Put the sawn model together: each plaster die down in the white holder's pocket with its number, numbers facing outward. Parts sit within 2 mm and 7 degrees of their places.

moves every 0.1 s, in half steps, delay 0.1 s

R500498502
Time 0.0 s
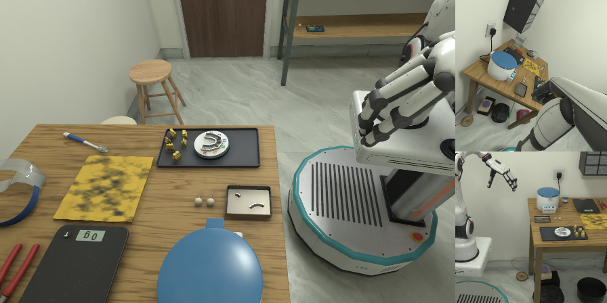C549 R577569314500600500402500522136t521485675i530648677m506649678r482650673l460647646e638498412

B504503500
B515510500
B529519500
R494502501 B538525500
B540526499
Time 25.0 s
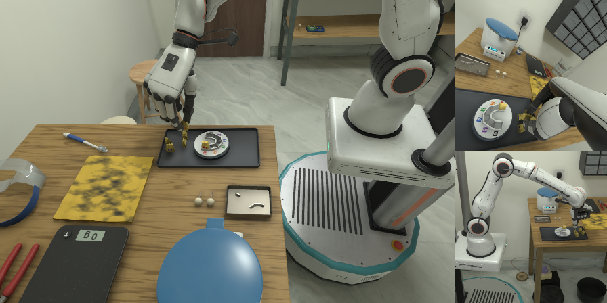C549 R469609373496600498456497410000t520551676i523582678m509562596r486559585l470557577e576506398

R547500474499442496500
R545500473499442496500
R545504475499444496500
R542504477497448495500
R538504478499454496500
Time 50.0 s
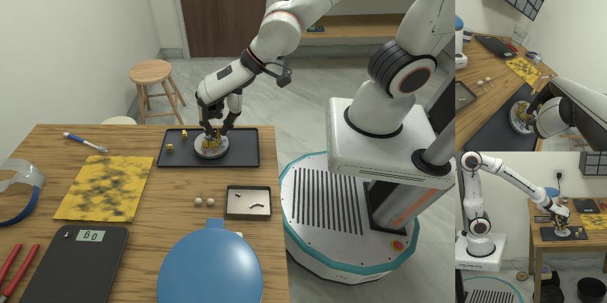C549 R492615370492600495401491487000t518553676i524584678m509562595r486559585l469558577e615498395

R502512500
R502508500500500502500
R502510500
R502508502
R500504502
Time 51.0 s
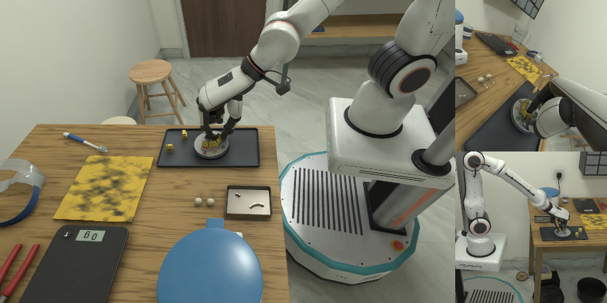C549 R492619370491599495401490487000t519553676i524584678m509562595r486559585l469558577e612498395

R500496502
R500492502
R500484500
R502478500
R502476500
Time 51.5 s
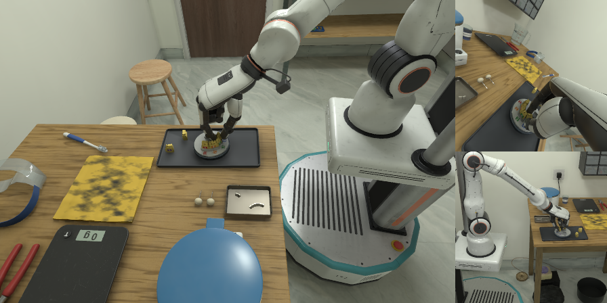C549 R491617370491599495401490487000t519553676i524584678m509562595r486559585l469558577e614498395

R500478502
R500482502
R502486500
R500492500
hold
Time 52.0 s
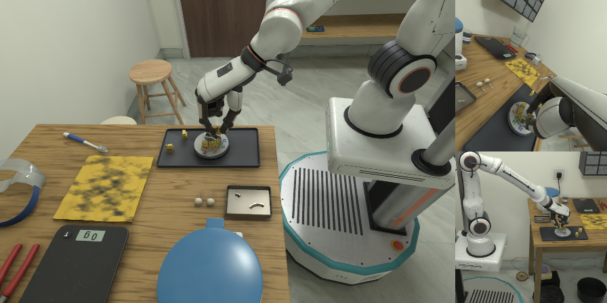C549 R492612370491599495401490487000t519553676i524584678m509562595r486559585l469558577e617498396

hold
hold
R502496502
R502494502498500500500
R502490502494502501500
R501490504491502503500
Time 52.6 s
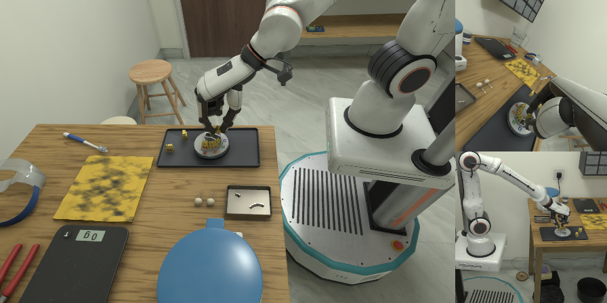C549 R492611370491599494401490488000t519553676i524584678m509562595r486559585l469558577e618498396

R503492505489502502500
R503496505490502500500
R503498505489502502500
R501498504489502502500
R503498505487502502500
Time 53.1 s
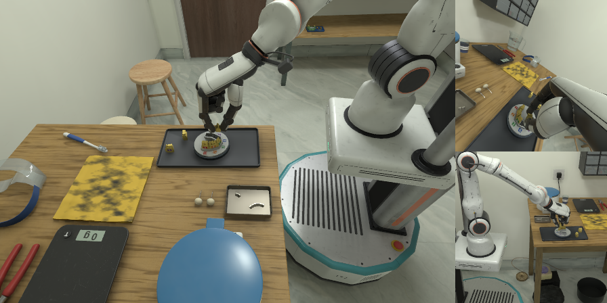C549 R492610370489598485401488490000t519553676i524584678m509562595r486559585l469558577e619498396

R503500505487502502500
R503502505487502502500
R503502505485504504500
R503502505483504503500
R503500507483504503500
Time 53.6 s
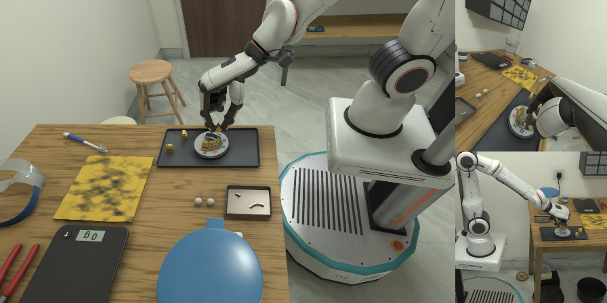C549 R492610370487596474401485494000t519553676i524584678m509562595r486559585l469558577e619498395

R501502504487504502500
R502502502491502503500
hold
hold
hold
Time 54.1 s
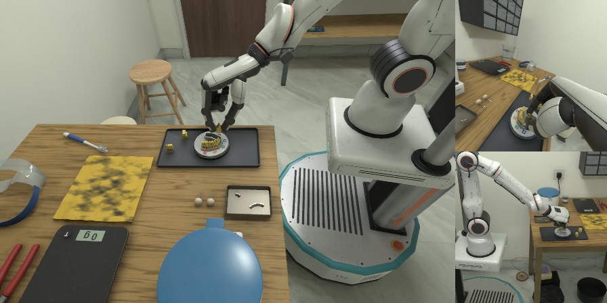C549 R492610371484592464402482498000t519553676i524584678m509562595r486559585l469558577e618498395

R502502500496500501500
R500504502491500505500
R500508502491498505500
R502512500493498503500
R502514500
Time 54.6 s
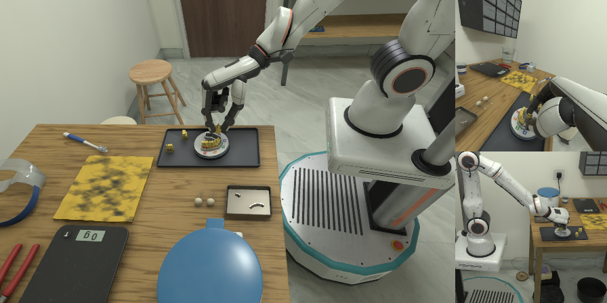C549 R492611370482590460402480498000t519553676i524584678m509562595r486559585l469558577e615498395

R502518502
R500518502
R500516500
R502514500
R502512500
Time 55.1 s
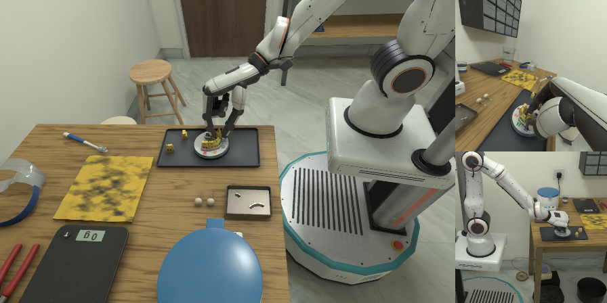C549 R492616370482589459402480498000t519553676i524584678m509562595r486559585l469558577e611498395

R502510500
R502508500
R502506500
R500504502
hold
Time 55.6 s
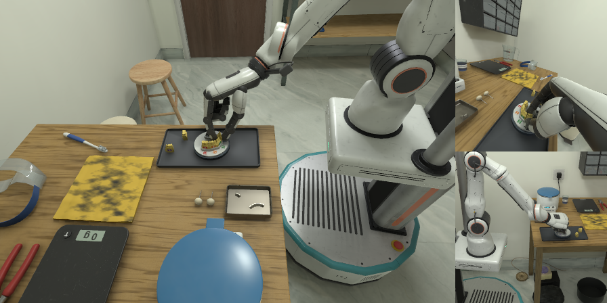C549 R492618370482589459402479498000t519553676i524584678m509562595r486559585l469558577e609498395

hold
hold
Rt500502499i499498499
Rt499500500i500499500
Rt500499500i500501500
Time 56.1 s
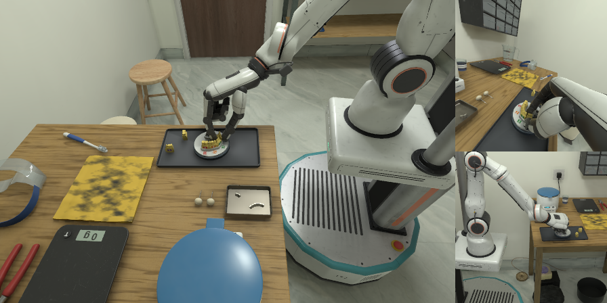C549 R492619370482589459402479498000t519553676i523584678m509562595r486559585l469558577e609498395

Rt500498500i500502500
R502502500t500497500i500502500
Rt500496500i500503500
Rt500495501
Ri500501500
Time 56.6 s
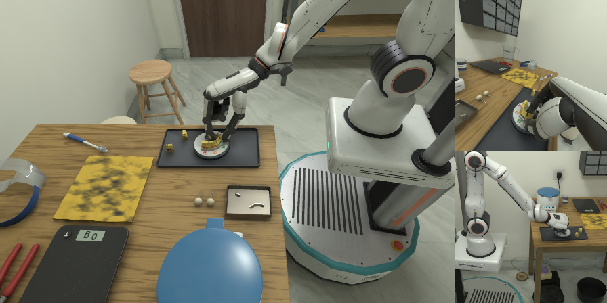C549 R492619371482589459402479498002t520552676i524587678m509562595r486559585l469558577e609498395

R502500500t499494501i500499500
Ri500498500
Rt499494501
hold
Rt499495501
R502498502
R503494505
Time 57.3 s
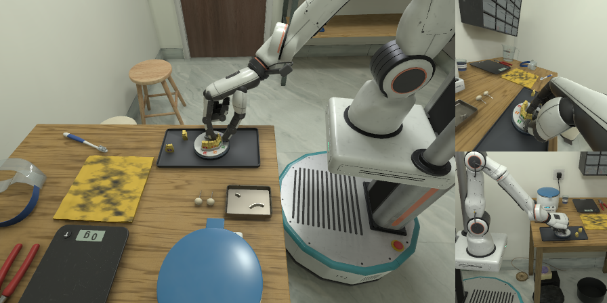C549 R492618371482589459402479498005t520548676i524586678m509562595r486559585l469558577e609498395

R505484509
R506474511m500500501r500500501l500500501
R506472511t501500500i499500500m500499504r500500503l500500502
R503480507t502501500m500500507r500501504
R500484502i499501500m500500507r500500503l500500502
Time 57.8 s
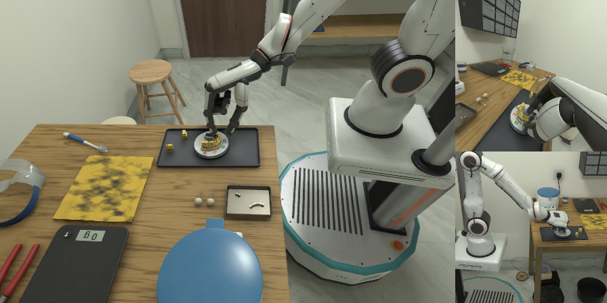C549 R493613373482589459402479498008t520545677i523587678m509561599r486559588l469558579e615498395

R500482500i499501500m500500503r500500503l500500502
R498478500502500500500m500500503r500500503l500500502
R492478501504500501500r500500503l501500502
R483484503507498497500r500499502l501500502
R470490507511498496500l501499502
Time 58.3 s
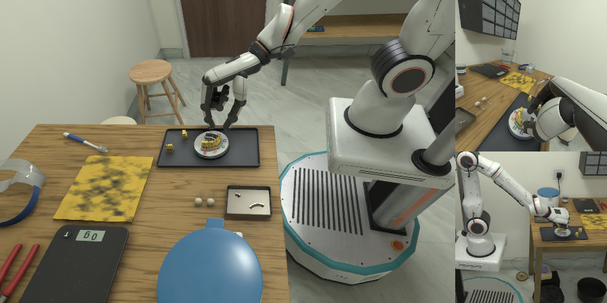C549 R491609373483591461402480497008t521546677i522588678m509561605r486559592l469557582e617498394

R460494507515498494500r500499501
R458494507519498495500m500500501r500499501
R458496507519498495500l501499501
R461496505517498495500
R464496506515500494500
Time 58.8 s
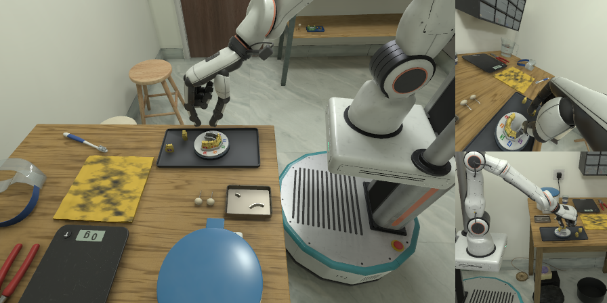C549 R481608375488596475401486493008t521546677i522588678m509561605r486557594l470556584e610498395

R466496506515500496500
R469498505513500498500
R469500505513500498500
R471502503513500496500
R469502503515500494500
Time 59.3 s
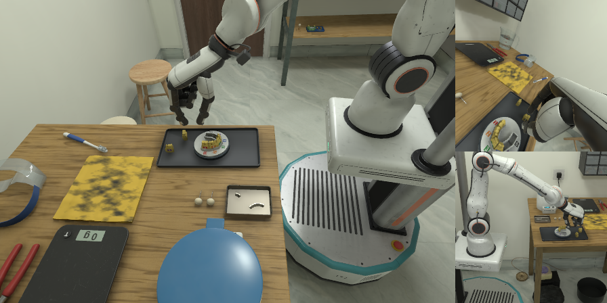C549 R472609377493599488401492491008t521546677i522588678m509561606r486557594l470556584e599499395

R471504505515500496500
R473504506513500496500
R479502505511500498500
R485500504506500499500
R493500503504500501500
